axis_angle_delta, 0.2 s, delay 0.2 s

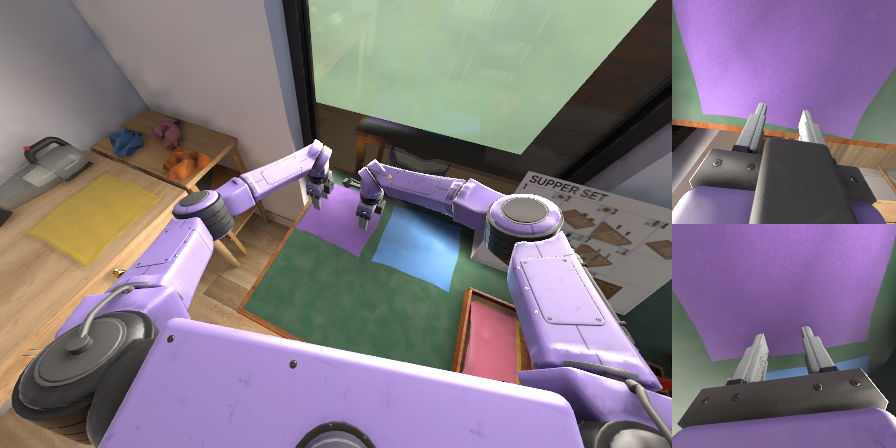R 559 -18 31, 0 0 -100, 96 -29 0, 47. L 612 153 32, 0 0 -100, -96 29 0, 47. Base. Head 10 58. Camera 118 12 688, 52 9 -85, 17 -99 0

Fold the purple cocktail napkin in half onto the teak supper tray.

right position: -0.2 0.2 -1.8; rotation: -0.02 0.11 -0.99 0.5
left position: -0.1 0.2 -1.8; rotation: 0.02 0.08 -1.00 0.5
head: -0.1 0.0
